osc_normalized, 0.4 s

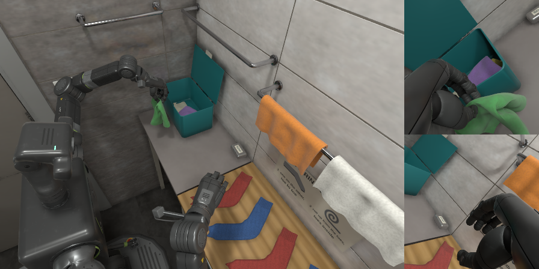R 454 -121 1084, 42 38 -83, 62 55 56, 41, tips 14 19 124, 21 75 125, 4 75 125, -12 75 121, -28 77 109. L 464 396 1078, 0 0 -100, -100 -2 0, 3, tips 9 -39 123, 22 -56 125, 4 -58 125, -13 -53 122, -28 -53 109. Base. Camera 258 -456 1755, 31 61 -73, 90 -44 0

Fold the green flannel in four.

[0.000, 0.000, 0.000, 0.000, 0.000, 0.000, 0.15, 0.000, 0.000, 0.000, 0.000, 0.000, 0.000, 0.000, 0.000, 0.000, 0.000, 0.000, 0.000, 0.000, 0.000, 0.000, 0.004, 0.418, 0.000, -0.007, -0.006, 0.045, 1.00, 0.000, 0.000, 0.000, 0.000, 0.000, 0.000, 0.000, 0.000, 0.000, 0.000, 0.000, 0.000, 0.000, 0.000, 0.000, 0.000, 0.000, 0.000]
